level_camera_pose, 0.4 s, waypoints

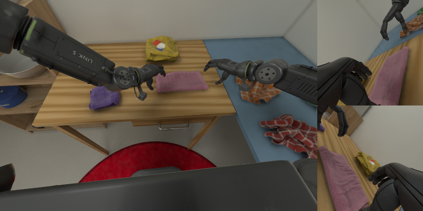R 236 389 406, -26 92 30, -62 -40 68, 65, tips 12 0 105, 18 78 105, 4 78 105, -11 79 102, -23 79 90. L -5 389 373, 28 91 30, -62 41 -67, 65, tips 13 0 104, 18 -78 105, 3 -78 105, -10 -79 102, -24 -79 90. Base. Head -6 57. Camera 1264, 0 84 54, 100 0 0
R559597351474592530438460568065t500500500i500500500m500500500r500500500l500500500 L499597343528591530438541433065t500500500i500500500m500500500r500500500l500500500 B500500500 E500500

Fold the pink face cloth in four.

R556593364478597507408477531065 L505593347521597510411523461065 E500499
